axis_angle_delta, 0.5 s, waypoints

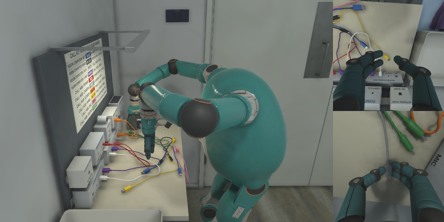R 487 -327 16, 1 -2 -100, 96 27 0, 11, tips 0 -15 145, 12 14 146, -12 14 146. L 363 238 182, 4 0 -100, 1 100 0, 23, tips 0 20 145, 12 -20 146, -12 -19 147. Base. Camera 284 1058 682, 1 -93 -38, -100 -1 -1

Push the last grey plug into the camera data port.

right position: -0.1 0.0 -0.1; rotation: -0.90 0.39 0.17 0.1; gripper: 0.0; thumb: 0.0 3.2 -2.0; index: 0.0 -2.6 -1.3; middle: 0.0 -2.6 -1.4
left position: 0.0 0.0 0.0; gripper: 2.3; thumb: 0.0 0.0 0.0; index: 0.0 0.0 0.0; middle: 0.0 0.0 0.0
